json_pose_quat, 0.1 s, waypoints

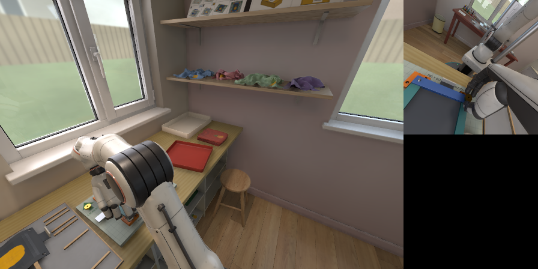R 512 43 867, -1 0 -100, -99 -13 1, 21, tips 21 46 176, 34 88 177, 9 88 177, -14 57 93, -30 56 84. Base. Camera 9 95 1452, 64 -59 -49, -68 -73 0
{"arm": {"position": [0.512, 0.043, 0.867], "rotation": [0.003, 0.750, -0.661, -0.003], "gripper": 0.021, "thumb": [0.021, 0.046, 0.176], "index": [0.034, 0.088, 0.177], "middle": [0.009, 0.088, 0.177], "ring": [-0.014, 0.057, 0.093], "little": [-0.030, 0.056, 0.084]}, "base": [0.000, 0.000, 0.000]}

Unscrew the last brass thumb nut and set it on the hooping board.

{"arm": {"rotation": [0.000, 0.860, -0.510, -0.003], "gripper": 0.002, "thumb": [0.022, 0.060, 0.172], "index": [0.032, 0.084, 0.176], "middle": [0.009, 0.083, 0.175], "ring": [-0.014, 0.057, 0.090], "little": [-0.029, 0.056, 0.080]}}
